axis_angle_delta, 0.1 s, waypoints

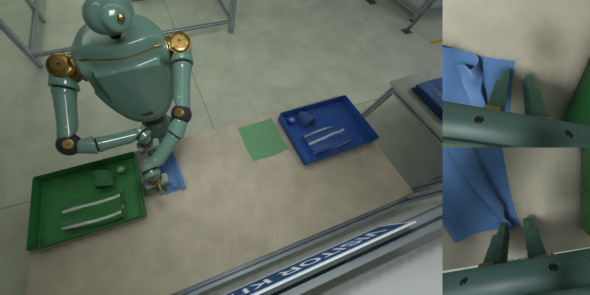R 310 -43 32, 8 1 -100, 0 -100 -1, 22. L 528 -41 31, 16 1 -99, 0 -100 -1, 22. Base. Camera 887 121 1094, -42 19 -89, 33 94 4

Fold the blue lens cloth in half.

right position: 0.0 -0.1 2.7; rotation: -0.45 0.89 0.10 0.5
left position: 0.0 -0.1 2.7; rotation: -0.17 0.98 0.08 1.4
base: 0.0 0.1 0.0
